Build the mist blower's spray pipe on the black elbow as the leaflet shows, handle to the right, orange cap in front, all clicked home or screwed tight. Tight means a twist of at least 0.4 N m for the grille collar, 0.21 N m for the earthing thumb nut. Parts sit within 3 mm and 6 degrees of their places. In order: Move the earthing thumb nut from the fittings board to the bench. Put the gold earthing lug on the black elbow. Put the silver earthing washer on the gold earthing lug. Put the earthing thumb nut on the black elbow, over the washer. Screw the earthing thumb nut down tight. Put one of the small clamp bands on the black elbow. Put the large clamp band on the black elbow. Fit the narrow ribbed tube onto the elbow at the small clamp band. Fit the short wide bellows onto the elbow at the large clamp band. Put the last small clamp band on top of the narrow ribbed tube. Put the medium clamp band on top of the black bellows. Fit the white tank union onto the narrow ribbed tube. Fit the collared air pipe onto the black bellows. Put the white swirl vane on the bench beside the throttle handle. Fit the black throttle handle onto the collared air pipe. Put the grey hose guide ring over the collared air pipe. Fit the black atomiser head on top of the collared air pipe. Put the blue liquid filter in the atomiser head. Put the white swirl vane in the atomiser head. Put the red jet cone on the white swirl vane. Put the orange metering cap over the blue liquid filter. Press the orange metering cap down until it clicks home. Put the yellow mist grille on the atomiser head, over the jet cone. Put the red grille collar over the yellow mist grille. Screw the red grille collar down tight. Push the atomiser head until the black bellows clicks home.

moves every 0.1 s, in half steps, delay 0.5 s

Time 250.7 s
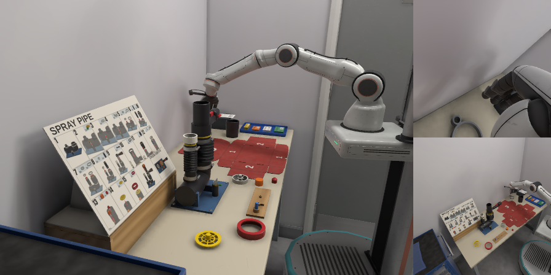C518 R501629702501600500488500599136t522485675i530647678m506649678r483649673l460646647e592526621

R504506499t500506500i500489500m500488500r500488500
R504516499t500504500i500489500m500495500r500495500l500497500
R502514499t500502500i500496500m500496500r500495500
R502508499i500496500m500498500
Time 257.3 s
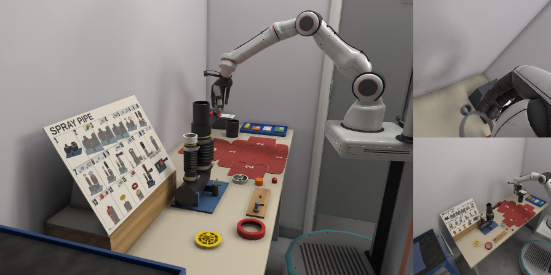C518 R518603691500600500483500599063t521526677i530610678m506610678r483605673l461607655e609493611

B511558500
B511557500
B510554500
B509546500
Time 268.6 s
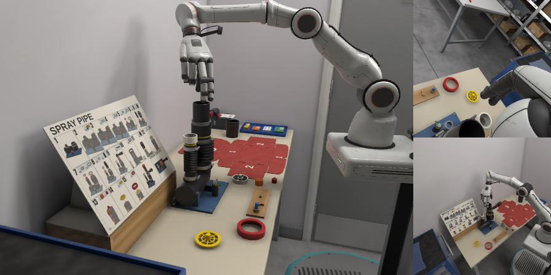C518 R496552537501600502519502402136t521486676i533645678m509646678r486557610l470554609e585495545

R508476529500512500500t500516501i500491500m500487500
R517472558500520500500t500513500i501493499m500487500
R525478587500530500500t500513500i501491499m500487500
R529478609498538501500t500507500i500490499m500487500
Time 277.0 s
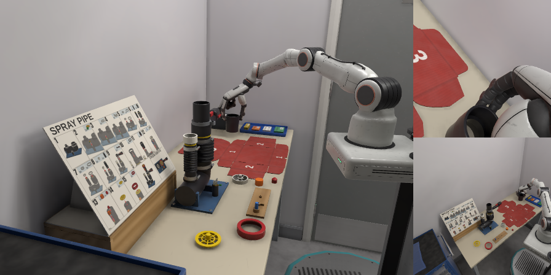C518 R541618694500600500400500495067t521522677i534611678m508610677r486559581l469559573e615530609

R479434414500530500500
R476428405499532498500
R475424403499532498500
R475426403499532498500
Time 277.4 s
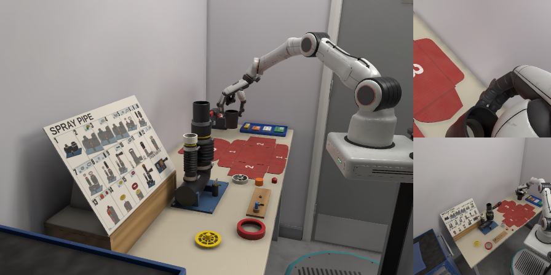C518 R538609686500600500400500506067t521522677i534610678m508610677r486561579l469559572e615511601

R476428406499532498500
R477434413499530498500
R479438420499526498500
R478440423499526498500
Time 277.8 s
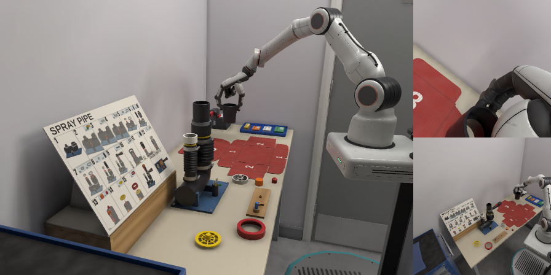C518 R533596668499600500404499529067t521522677i534610678m508610677r486561579l469559572e617489584

R478440423499526498500
R480442422499526498500
R479438418497528499500
R477432413499530498500
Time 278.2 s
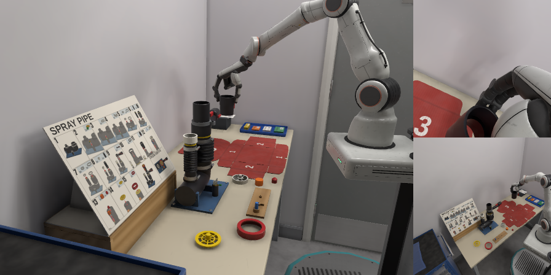C518 R527579646499600500416499554067t521522677i534610678m508610677r486561579l469559572e623474560

R475428407499532496500
R473424403499534496500
R473426403499534496500
R473422401499536498500
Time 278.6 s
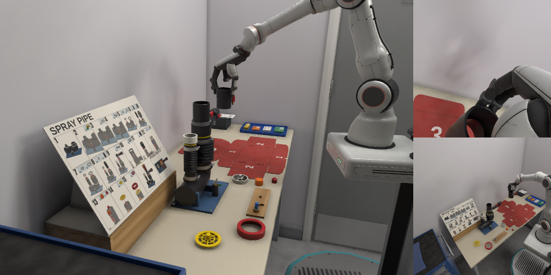C518 R523568631499600501427499568067t521522677i534610678m508610677r486561579l469559572e627470551

R473426401499536496500
R472426400499536496500
R471436398499534496500
R471448391497536497500
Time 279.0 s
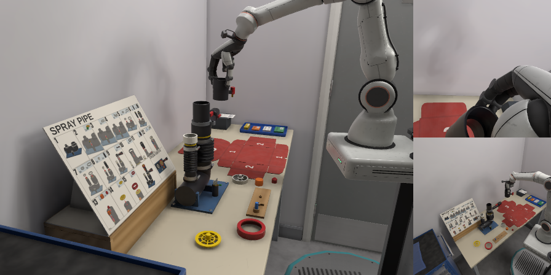C518 R517553611499600500445499584067t521522677i534610678m508610677r486561579l469559572e630467541

R468464384497538497500
R467484380499538496500
R466502376499538496500
R466516378497536497500
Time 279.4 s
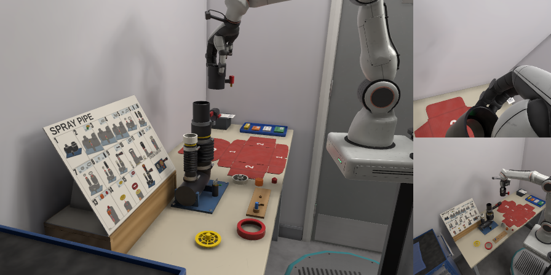C518 R511537590499600501470498595067t521522677i534610678m508610677r486561579l469559572e627467536

R469524386497534497500
R474530399497530497500
R481536426495522498500
R491544463
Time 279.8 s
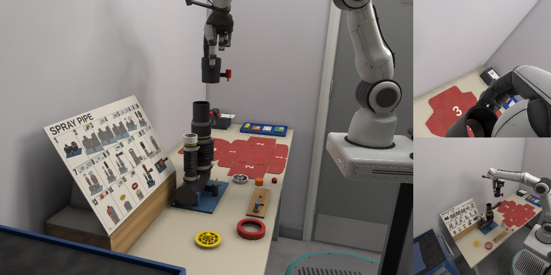C518 R503528562498600502502498600067t521522677i534610678m508610677r486561579l469559572e609474529

R498536490
R503518501497502499500
hold
hold
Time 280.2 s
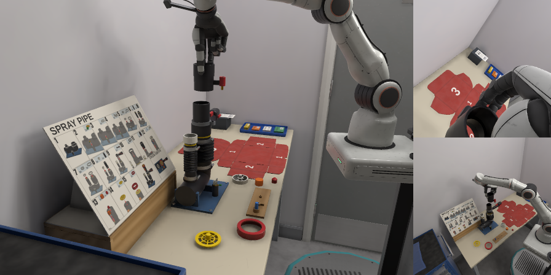C518 R496532541499600502524498597067t521522677i534610678m508610677r486561579l469559572e596484522

hold
hold
hold
R504498505
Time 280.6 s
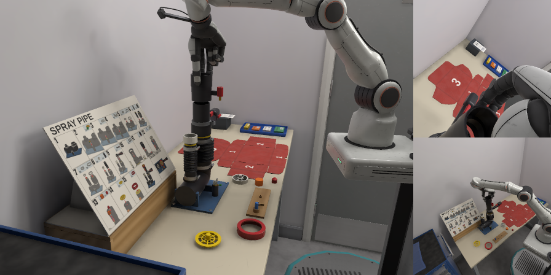C518 R495540535500600501528499596067t521522677i534610678m508610677r486561579l469559572e592487520

R505498507
R504498505
Rt505546488m500479495
hold
hold
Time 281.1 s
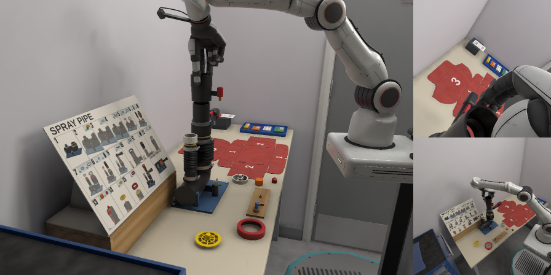C518 R495540535500600500529500596067t521522677i534610678m508610677r486561579l469559572e592487520

R503502501
R500508500
R500514500498500501500
R503518501
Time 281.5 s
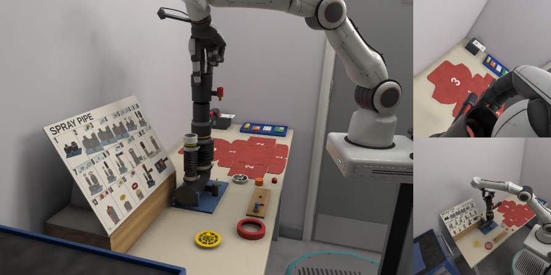C518 R495540536500600500529500596067t522522677i534611678m509611677r486561579l469559572e592487520

R503512503
R503504501
hold
hold
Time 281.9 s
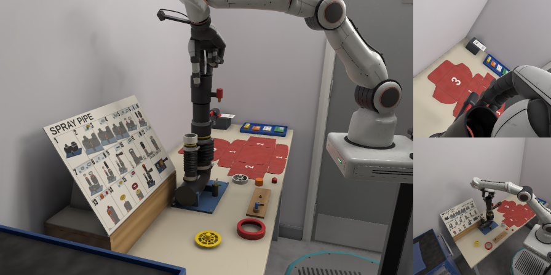C518 R495541536500600500529500596067t522522677i534611678m509611678r486561579l469559572e592487520

R503504501
R503512501
R503518501
R504524501
R503520501t501546488
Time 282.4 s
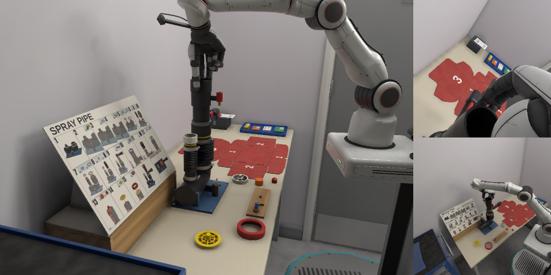C518 R495544536500600500529500596067t522522677i534611678m509611678r486561579l469559572e592487520

hold
hold
R505516502
R505524502
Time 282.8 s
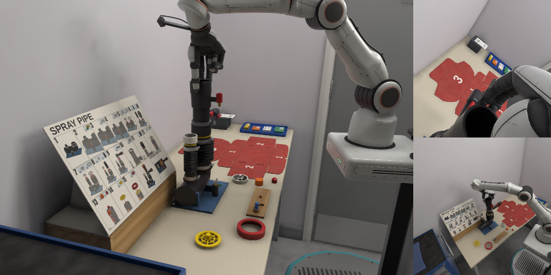C518 R495546536500600500529500596067t524522677i534611678m509610677r486561579l469559572e592487520

R504530501
R504536501
R506544500
R504538501
R503546501
